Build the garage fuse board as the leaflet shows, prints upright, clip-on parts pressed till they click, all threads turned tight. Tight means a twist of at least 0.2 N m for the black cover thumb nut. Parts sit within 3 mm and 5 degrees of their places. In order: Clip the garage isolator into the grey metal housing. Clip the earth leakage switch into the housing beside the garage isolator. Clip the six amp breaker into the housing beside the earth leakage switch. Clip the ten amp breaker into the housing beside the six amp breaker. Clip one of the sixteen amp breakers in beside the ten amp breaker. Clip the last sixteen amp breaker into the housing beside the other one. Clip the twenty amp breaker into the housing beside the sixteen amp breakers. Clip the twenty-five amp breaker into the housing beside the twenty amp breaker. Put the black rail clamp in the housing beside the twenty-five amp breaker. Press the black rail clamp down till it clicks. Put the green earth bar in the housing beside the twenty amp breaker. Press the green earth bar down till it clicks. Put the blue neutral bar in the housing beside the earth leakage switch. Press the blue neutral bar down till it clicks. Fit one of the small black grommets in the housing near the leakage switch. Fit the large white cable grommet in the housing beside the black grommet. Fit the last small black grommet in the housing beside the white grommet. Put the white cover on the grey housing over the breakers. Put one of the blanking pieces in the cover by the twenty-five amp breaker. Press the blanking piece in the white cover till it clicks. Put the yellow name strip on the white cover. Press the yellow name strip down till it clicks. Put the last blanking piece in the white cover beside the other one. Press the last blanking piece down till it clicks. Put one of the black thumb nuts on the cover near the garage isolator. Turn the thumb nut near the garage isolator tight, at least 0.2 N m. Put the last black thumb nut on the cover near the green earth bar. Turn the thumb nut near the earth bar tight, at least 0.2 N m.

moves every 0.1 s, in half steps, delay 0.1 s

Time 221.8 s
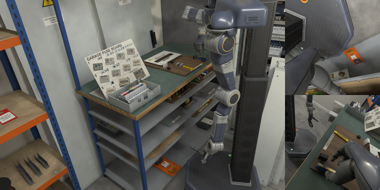C530 R604673698516598486436500424016t515525624i515569625m506543574r490540566l478539560e576590671 L561775531441538571450413505096t515512623i521394624m504394625r487393622l472396602e593657505

hold
hold
hold
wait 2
R500498496
hold
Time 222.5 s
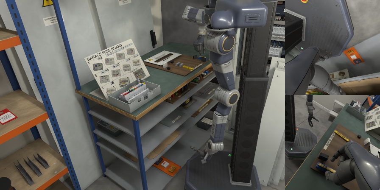C530 R604673698516598487436500424016t515525624i515569625m506543574r490540566l478539560e576590671 L561775531441538571451413505096t515512623i521394624m504394625r487393622l472396602e592656504

hold
hold
R500518496500500498500
R498536496
R498542498
R500538498
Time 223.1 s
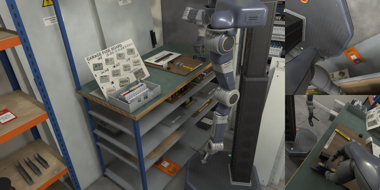C530 R604678697517598487436500424016t515525624i515569625m506543574r490540566l478539560e577594671 L561775531441538571451413505096t515512623i521394624m504394625r487393622l472396602e592656504

R502522498
hold
hold
L500500498
Rt500504500i500497500
Rt500505500i500496500
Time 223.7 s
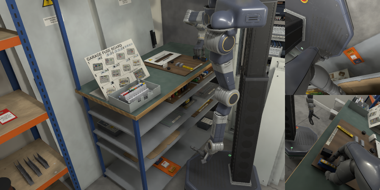C530 R604682697516598487436500424016t515525624i515569625m506543574r490540566l478539560e578596671 L561775531441538571451413505096t515512623i521394624m504394625r487393622l472396602e592656504

hold
Rt500504500i500496500
R500498496t500504500i500496500
Ri500496500
Rt500504500i500496500
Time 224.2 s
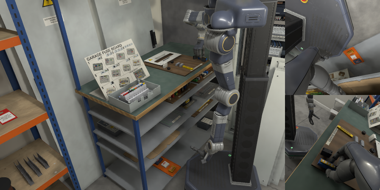C530 R604682697516598487436500424006t515532624i516563625m506543574r490540566l478539560e577596671 L561775531441538571451413505096t515512623i521394624m504394625r487393622l472396602e592656504

Rt500504500i500496500
Rt500501500i500499500
Rt500505498i500495498m500500499r500500499l501500499
Rt500507498i501493498m500500497r500500497l501500497
R502496498t500508498i501492498
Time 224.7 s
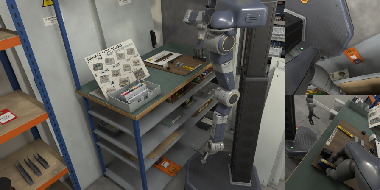C530 R603682697516598487436500424003t515534624i515561625m506544573r490540565l479539559e577596671 L561775531441538571451413505096t515512623i521394624m504394625r487393622l472396602e592656504

R502490498i501493498m500500497r500500497l501500497
R498470498t501507498m500500497r500500497
R490452496m500500497r500500497l500500498
R467444486500502500500e462458494
R441446479500504500500m500500497r500501497l500501498e447450484
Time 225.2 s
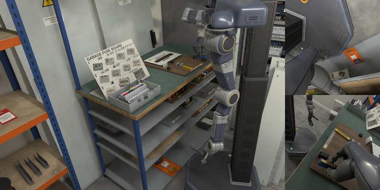C530 R602675697516598487435501424003t515534624i516560625m506544569r490540561l479539555e574592670 L561775531441538571451413505096t515512623i521394624m504394625r487393622l472396602e592656504

R417468472498506500500e439464475
R407494470498508500500
R421522474500508500500m500501498r499501499l500501499
R441540481500506500500
R470540489
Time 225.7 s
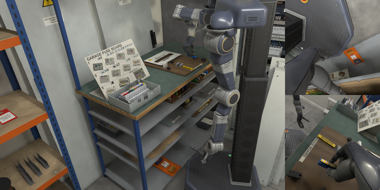C530 R580673690516598486431500428004t515534624i516560625m507545565r490541558l479541553e559585663 L561776531441538571450413505096t515512623i521394624m504394625r487393622l472396602e593656505

R490528496
R500514496
hold
hold
hold
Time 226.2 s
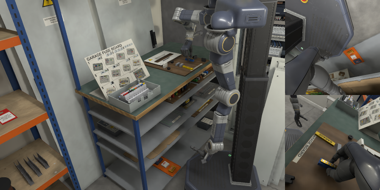C530 R577678690516598485430500428004t515534624i516560625m507545565r490542558l478541553e558589662 L561775531441538571451413505096t515512623i521394624m504394625r487393622l472396602e593656505

R502506500500502502500
R502514500
R502516498502502500500e508508506
R502514498e504506502
Re504502502
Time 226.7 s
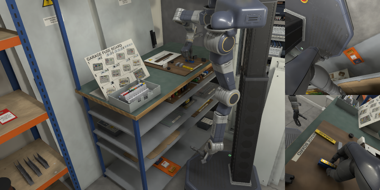C530 R577682690515598485429500429004t515534624i516560625m507545565r490542558l478541553e559591663 L561775531441538571451413505096t515512623i521394624m504394625r487393622l472396602e593657505

R500500498
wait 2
R502498498t501505499i501495499r500501499
R502496498t500502500i500498500r500501500
Rt500499500i500501500r500499500
R500494498t500498500i500502500r500499500
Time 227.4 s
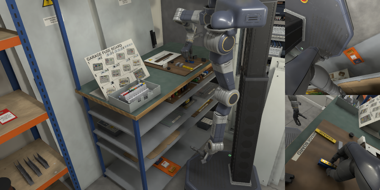C530 R577682690515598485429500429005t515533625i515561626m507545565r490542558l478541553e559591663 L561775531441538571451413505096t515512623i521394624m504394625r487393622l472396602e592656504

R500480498t500497500i500503500
R502466498t500496500i499504500
R502464496t500494500i499505500m500500502r500500502l500498502
R502468496i500504500m500499507l501498503
R502480498i500503500r500499506l500499505
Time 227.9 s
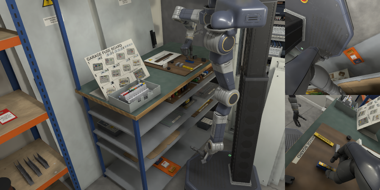C530 R577675690515598486429500429014t515527625i515567626m507545566r490541559l478540554e557587662 L561775531441538571451413505096t515512623i521394624m504394625r487393622l472396602e592656504

Rm500501504
Rm500500502r500500504l500500503
Rm500500502r500500502
R502498498500502500500t500497500i500502500r500500502l501500501
R502496498500508500500t500488500i500511500m500500502
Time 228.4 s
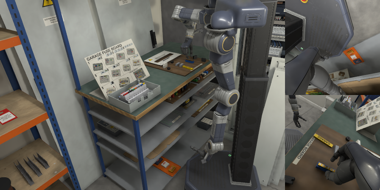C530 R577674690515598485429500430017t515525625i515570626m507544573r490540565l479539559e557586662 L561775531441538571451413505096t515512623i521394624m504394625r487393622l472396602e592656504

R502494498502514500500t500480500i500519500l500500501
R502494496502522502500t500476500i500524500e506482504
R502494496504530504500
R504496498504532504500t500491499i500508499
R502496498504532502500
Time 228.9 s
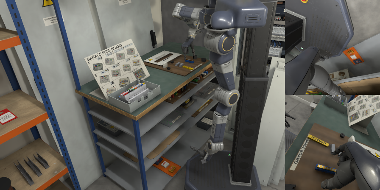C530 R577673690510598485416500445056t515499625i515596626m507544574r490540566l478539560e558583663 L561775531441538571451413505096t515512623i521394624m504394625r487393622l472396602e592656504

R502498498504532502500
R500498496504534502500
R502498496504534502500e504478500
R502498496506532502500
R502498498506532500500e494494496
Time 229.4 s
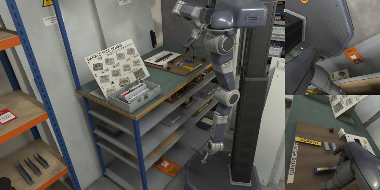C530 R577673690503599487403500477058t515497624i515597625m507544574r490540566l478539560e559578663 L561776531441538571450413505096t515512623i521394624m504394625r487393622l472396602e592657505

R502498496504532500500e482506489
R502498496504532500500
R502498496504532500500
R502498496506532500500e488498491
R502498496506532500500e484506489
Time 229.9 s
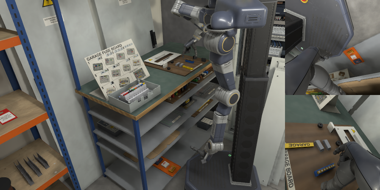C530 R577673690500599490400500505058t515497624i515597625m507544574r490540566l478539560e557577662 L561775531441538571450413505096t515512623i521394624m504394625r487393622l472396602e593656505

R502498498504532500500
R500498498504532498500
R502498496506532498500
R502498496506532498500
R500498496504532498500e481496483
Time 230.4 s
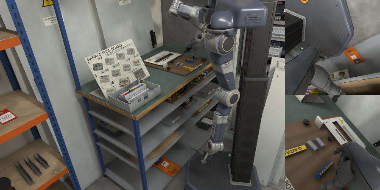C530 R577673690498600495407500536058t515497624i515597625m507544574r490540566l478539560e553576659 L561775531441538571450413505096t515512623i521394624m504394625r487393622l472396602e592656505

R500498496504532498500e475508479
R502500498504532498500
R500500498504532498500
R500498496504530498500
R502498496502524498500
